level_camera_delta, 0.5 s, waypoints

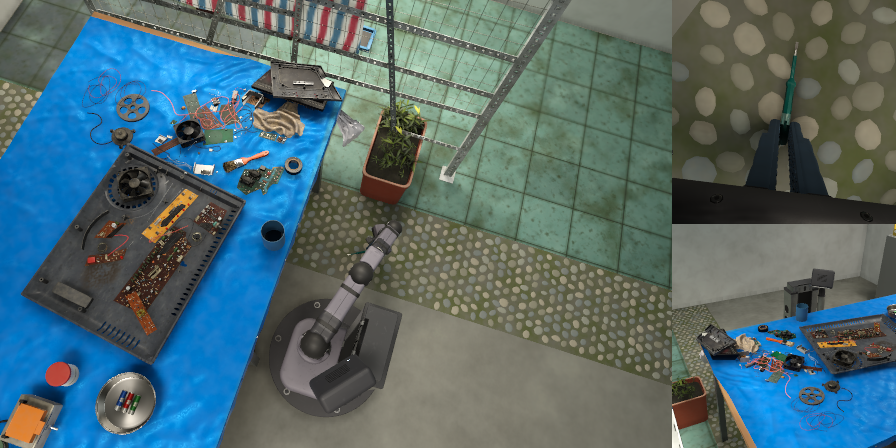R 310 2137 654, -23 97 -5, -21 0 98, 11. Camera 2151, 7 94 34, 100 -7 0

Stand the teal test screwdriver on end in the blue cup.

R500472499500500500497
